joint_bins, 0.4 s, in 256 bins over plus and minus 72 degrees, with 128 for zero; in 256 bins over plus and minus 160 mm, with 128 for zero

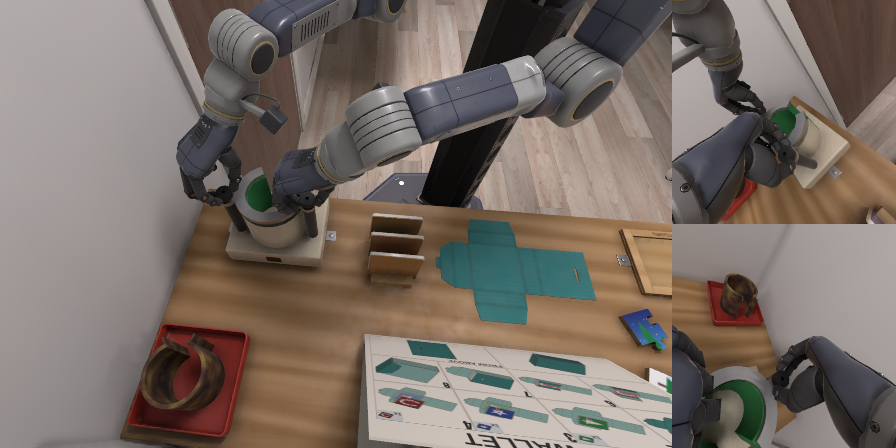R joints -19 30 13 66 -15 -59 14, 615 -124 170, -1 1 -100, 100 -10 -1, 20, tips 14 30 124, 23 64 125, 6 65 124, -10 40 61, -21 39 55. L joints -11 28 -7 68 31 -71 -51, 520 -11 169, 0 0 -100, -42 91 0, 20, tips 16 -32 123, 21 -67 125, 4 -67 125, -12 -62 122, -27 -64 109. Torso joints 743. Base. Camera 706 260 640, -34 -37 -86, -72 70 -2

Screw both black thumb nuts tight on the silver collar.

114 142 136 108 83 108 204 16 127 119 132 129 133 130 128 133 131 128 129 126 127 129 126 131 153 122 90 149 104 68 15 127 140 132 129 123 130 128 125 129 128 128 128 128 128 128 128 128 128 128
